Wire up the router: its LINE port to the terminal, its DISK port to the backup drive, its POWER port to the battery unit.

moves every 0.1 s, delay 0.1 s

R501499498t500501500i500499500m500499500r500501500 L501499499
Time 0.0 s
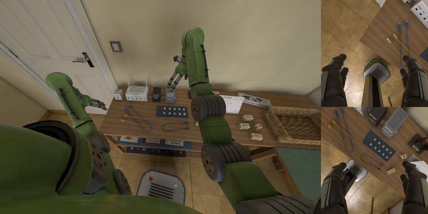C554 R531614378492600502581505559126t518426647i518574647m482574647r482426647e544581306 L397638340502600507585495552126t518574647i518426647m482426647r482574647e438605278

Rt500502499i500496500m500496500r500504500
Rt500516505i500481505m500481505r500519505
Rt500518505i500481505m500481505r500519505
Rt500518504i500481504m500481504r500519504
Ri500488501m500488501r500512501
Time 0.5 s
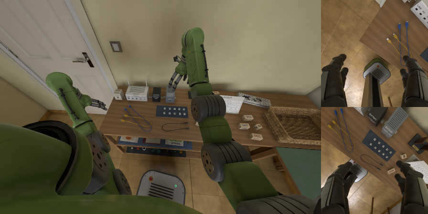C554 R531614378492600502581505559100t518442651i518557651m482557651r482443651e544581306 L397638341502600507585495552126t518574647i518426647m482426647r482574647e438605278

Rt500507500i500492500m500492500r500508500
Rt500507499i500494499m500494499r500506499
Rt500508499i500494499m500494499r500506499
Rt500510498i500494499m500494499r500506499
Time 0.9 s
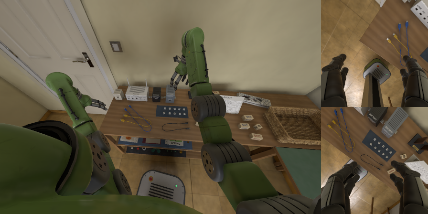C554 R531614378492600502581505559078t518453651i518546651m482546651r482454651e544581306 L397638340502600507585495552126t518574647i518426647m482426647r482574647e438605278

Rt500512496i500494498m500494498r500506498
Rt500510496i500494498m500494498r500506498
Ri500494498m500494498r500506498
Rt500502499i500494497m500494497r500506497
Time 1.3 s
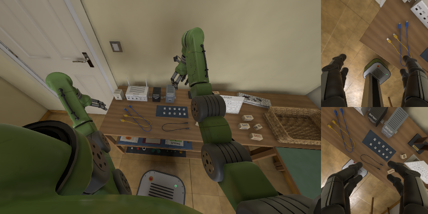C554 R531614378492600502581505559055t518467647i518538649m482538649r482462649e544581306 L397638340502600507585495552126t518574647i518426647m482426647r482574647e438605278

Ri500495498m500495498r500505498
hold
R502498496
hold
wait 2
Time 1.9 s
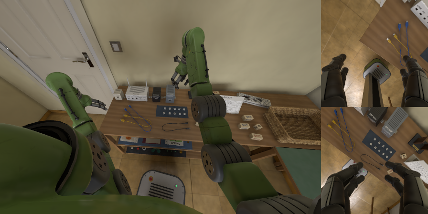C554 R531613378492600502581505559050t518467646i518533647m482533647r482467647e544581306 L397638340502600507585495552126t518574647i518426647m482426647r482574647e438605278

hold
R501501498
R504504498501498498500
R508509498501495494500
R513515499501493491500
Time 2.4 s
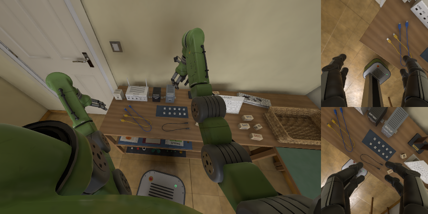C554 R532614378493600502580504560050t518467646i518533647m482533647r482467647e544582305 L397638340502600507585495552126t518574647i518426647m482426647r482574647e438605278

R517520499501490487500
R521524499500487484500
R525526500500484481500
R529528499499481478500
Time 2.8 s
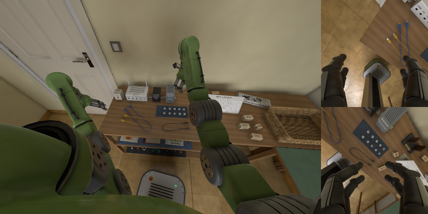C554 R539623378511599503570490570050t518467646i518533647m482533647r482467647e542587304 L397638341502600507585495552126t518574647i518426647m482426647r482574647e438605278

R531527499498478474500
R533524499496475470500
R533521499493472467500
R532517500490470464500e491535484 Le499499501
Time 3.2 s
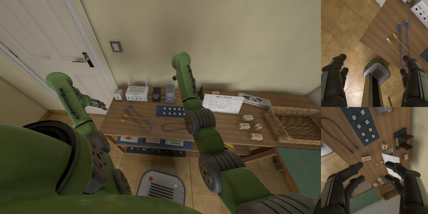C554 R553634379543590508538473589050t518467646i518533647m482533647r482467647e539597300 L397638340502600507585495552126t518574647i518426647m482426647r482574647e438605278

R527511501487468461500
R521505503484466457500
R512499504481465453500
R500495504478465450500
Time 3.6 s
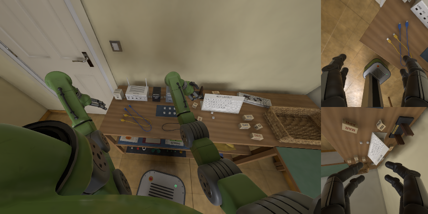C554 R565637381578558524481486597050t518467646i518533647m482533647r482467647e536611291 L397637341502600507585495552126t518574647i518426647m482426647r482574647e438604278

R486493504475465447500
R472493504472466443500
R464494504471468441500
R464495504471472440500
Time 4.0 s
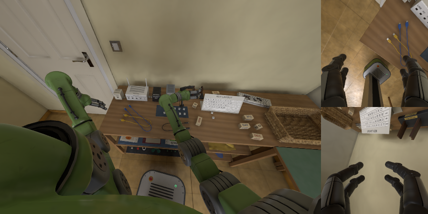C554 R558633385580502559451558564050t518467646i518533647m482533647r482467647e536627273 L397638341502600507585495552126t518574647i518426647m482426647r482574647e438604278

R473495504471478441500
R485493506472484442500
R496491506474488443500
R501492504476490442500
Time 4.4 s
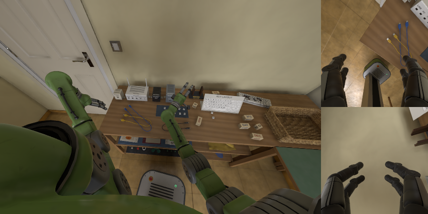C554 R548630388553479582499597525050t518467646i518533647m482533647r482467647e541632264 L397638341502600507585495552126t518574647i518426647m482426647r482574647e438604278

R502494500478491441500
R500497496481492442500
R498500494485491444500
R495502496488488451500
